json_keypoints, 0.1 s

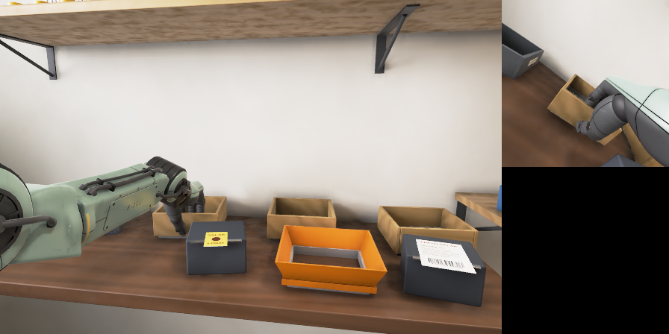R 693 59 43, 40 9 -91, 89 19 41, 9, tips 20 37 149, 27 66 150, 5 64 151, -16 66 146. Base. Camera -25 -313 332, 95 26 -18, 26 -96 0
{"arm": {"points": [644.8, 48.7, 152.5, 679.5, 56.6, 37.0, 705.5, 62.2, 48.8], "thumb": [19.7, 36.6, 148.9], "index": [27.0, 65.6, 150.4], "middle": [5.2, 64.1, 150.9], "ring": [-16.1, 66.3, 145.7]}, "base": [0.0, 0.0, 0.000]}

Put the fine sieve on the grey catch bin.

{"arm": {"points": [644.2, 48.6, 152.2, 681.0, 57.0, 37.6, 702.7, 61.7, 47.5], "thumb": [19.7, 42.5, 147.9], "index": [27.0, 63.7, 150.2], "middle": [5.2, 62.2, 149.3], "ring": [-16.1, 60.3, 145.7]}}
